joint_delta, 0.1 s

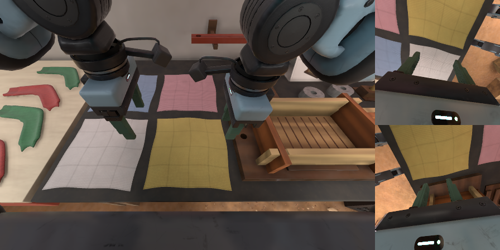R joints 143 33 -89 121 107 -91 -1, 407 -100 147, 1 0 -100, 100 -1 1, 44. L joints 144 36 -88 119 110 -94 -5, 415 123 168, -1 0 -100, -100 0 1, 84. Torso joints 264. Base. Head 0 55. Camera 228 0 404, 57 0 -82, 0 -100 0

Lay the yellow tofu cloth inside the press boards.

R473502480510462518506500 L467485474514455533513485 B500500500
